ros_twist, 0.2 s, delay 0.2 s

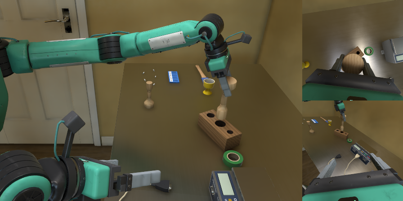R 627 -195 252, 63 62 -46, 77 -50 39, 110. L 870 241 204, 41 -8 -91, -23 -97 -2, 54. Camera 702 -554 650, -9 83 -54, 99 12 2

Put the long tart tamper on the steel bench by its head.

right_twist: {linear: {x: 0.000, y: 0.000, z: 0.000}, angular: {x: 0.00, y: 0.00, z: 0.00}}
right_gripper: {position: 0.110}
left_twist: {linear: {x: -0.101, y: -0.064, z: 0.001}, angular: {x: 0.00, y: 0.01, z: -0.07}}
left_gripper: {position: 0.044}
